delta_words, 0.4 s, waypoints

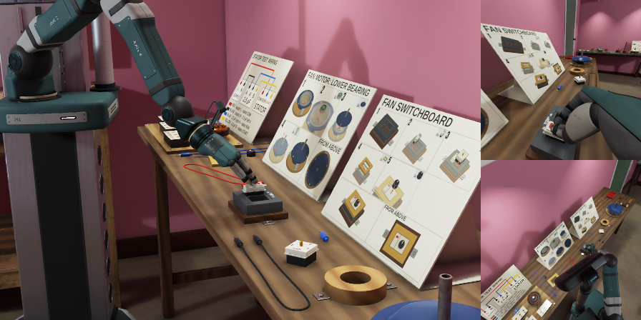R 16 433 1498, 62 76 19, 29 1 -96, 0, tips 16 39 123, 17 52 124, 6 44 73. Base. Camera 509, -1 25 97, 100 3 0

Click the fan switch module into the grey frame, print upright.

R left 1 down 19t500503499i500499500m500500498 B500500500
